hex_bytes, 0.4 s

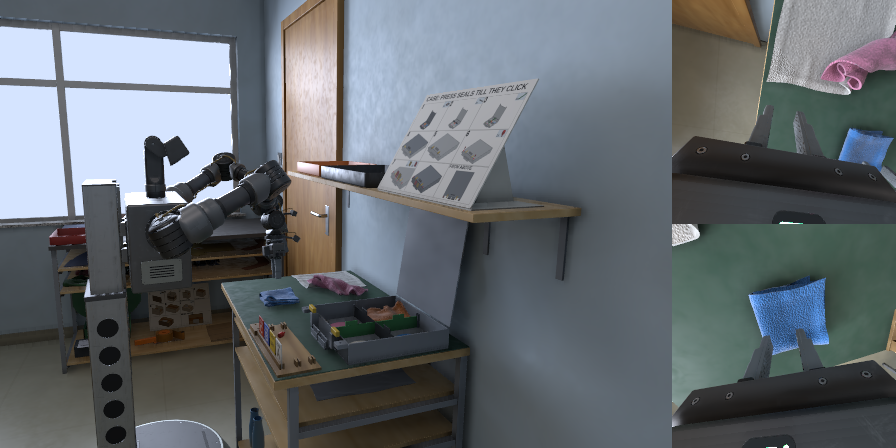R -219 508 1776, 8 98 -18, 38 -19 -91, 34. L -215 462 2023, 24 97 5, 34 -4 -94, 30. Base. Camera 1381, 0 17 99, 100 -1 0

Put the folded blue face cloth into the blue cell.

7FD67893F7A5812808B19800800800800800800BAE800800800
